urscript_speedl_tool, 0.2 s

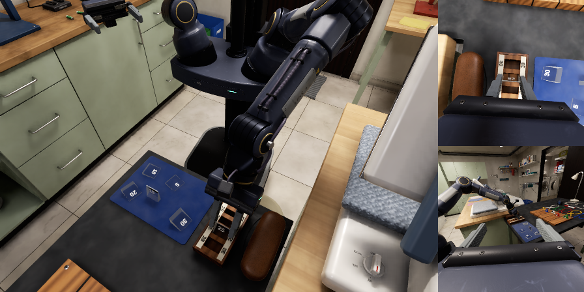R -277 294 717, 59 7 -80, -80 -1 -59, 110. L 6 545 246, -24 88 -41, -86 0 51, 38. Camera 584, 0 75 67, 100 1 0

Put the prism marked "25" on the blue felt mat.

speedl(in_tool([0.000, 0.000, 0.000, 0.00, 0.00, 0.00]), a=5) # right
rq_move(0) # right
speedl(in_tool([0.000, 0.002, 0.000, 0.00, 0.00, 0.00]), a=5) # left
rq_move(255) # left
